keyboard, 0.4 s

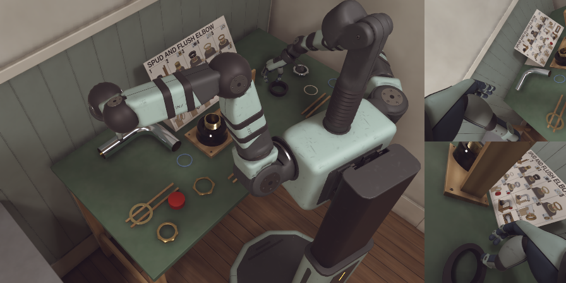R 250 1168 1252, 1 100 -1, -100 1 8, 28, tips 13 19 104, 20 59 106, 5 60 105, -8 34 56. L -246 743 641, 0 100 0, 50 0 -86, 81, tips 13 10 103, 18 -89 104, 3 -89 105, -11 -90 102. Base. Camera 2013, 0 79 62, 100 0 0

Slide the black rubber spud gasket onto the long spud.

R> a1 f19 s2 q1
